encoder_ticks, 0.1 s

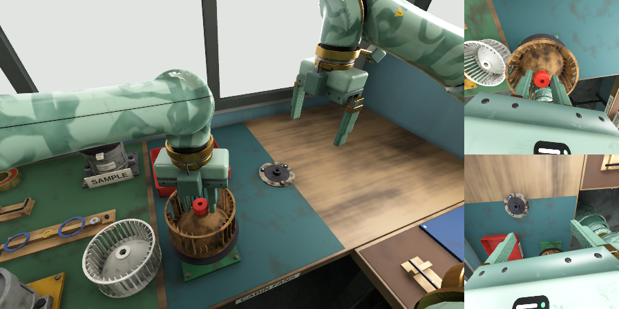R joints 112 75 -79 110 -135 144 -109, 409 -394 1101, 0 0 -100, -100 0 0, 110. L joints 112 -9 -97 80 135 -100 86, 415 -123 1004, 0 -1 -100, -54 -84 1, 37. Torso joints 293. Base. Camera 158 -43 1340, 67 -39 -63, -50 -86 0
3322,2901,1152,3305,512,3687,811,110,3321,1947,949,2959,3583,905,3026,37,293,0,0,2048

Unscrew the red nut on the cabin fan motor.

3321,2901,1152,3305,512,3687,811,110,3269,1949,1008,2958,3555,828,2743,37,293,0,0,2048
